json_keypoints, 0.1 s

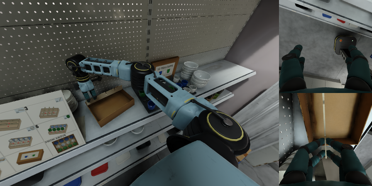R 601 -95 127, -1 8 -100, -100 1 1, 0, tips 19 -7 131, 19 7 131, -19 8 130, -19 -6 131. L 342 441 124, 0 0 -100, 0 -100 0, 112, tips 19 66 131, 19 -66 131, -19 -66 131, -19 66 131. Base. Head -42 43. Camera 115 -53 541, 54 -49 -69, -67 -74 0
{"right": {"points": [602.2, -104.3, 246.2, 611.2, -94.8, 126.5, 591.2, -94.6, 126.7], "thumb": [19.0, -7.0, 130.5], "index": [18.6, 6.7, 131.2], "middle": [-18.6, 7.9, 130.5], "ring": [-18.6, -6.0, 130.9]}, "left": {"points": [342.2, 441.5, 243.9, 342.0, 375.5, 124.0, 342.0, 507.2, 123.7], "thumb": [18.6, 66.1, 131.0], "index": [18.6, -66.1, 131.0], "middle": [-18.6, -66.1, 131.0], "ring": [-18.6, 66.1, 131.0]}, "base": [0.0, 0.0, 0.000], "head": [-0.733, 0.756]}

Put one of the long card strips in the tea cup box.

{"right": {"points": [601.8, -104.0, 233.1, 611.0, -94.8, 113.3, 591.0, -94.5, 113.5], "thumb": [19.0, 3.1, 125.7], "index": [18.6, -10.0, 122.3], "middle": [-18.6, -7.0, 123.3], "ring": [-18.6, 8.8, 122.9]}, "left": {"points": [342.1, 441.3, 243.9, 341.8, 375.4, 123.9, 341.8, 507.1, 123.9]}, "base": [-0.1, 0.0, 0.000]}
